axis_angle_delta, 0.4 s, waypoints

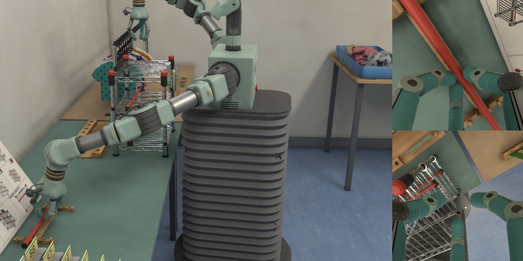R 521 -379 453, 0 0 -100, -82 -57 0, 36, tips 0 -26 147, 22 13 147, -23 13 147. L 562 639 41, 29 3 -96, 95 11 29, 7, tips 0 16 146, 6 -7 144, -7 -6 143. Base. Camera -152 1899 850, 16 -92 -35, -99 -17 0

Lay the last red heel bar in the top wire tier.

right position: -0.1 0.0 0.0; gripper: 3.5; index: 0.0 0.0 0.0; middle: 0.0 0.0 0.0
left position: 0.0 -0.1 15.5; rotation: -0.22 -0.83 0.52 0.1; gripper: 0.0; thumb: 0.0 -1.0 -0.5; index: -0.5 0.6 -0.4; middle: 0.4 0.6 -0.4
base: 0.0 0.0 0.0
